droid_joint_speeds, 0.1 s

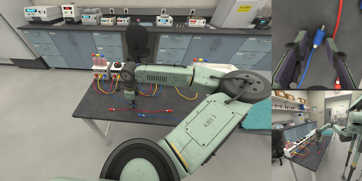R joints 57 108 -86 132 106 -81 166, 571 65 20, -1 0 -100, -100 4 1, 31. Torso joints 581. Base. Head 5 47. Camera 235 7 510, 68 6 -73, 9 -100 0

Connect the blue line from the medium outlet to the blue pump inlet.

[0.01, 0.00, 0.00, 0.03, -0.04, 0.02, 0.03, 1.00, 0.000, 0.000, 0.000, 0.00, 0.00, 0.00]
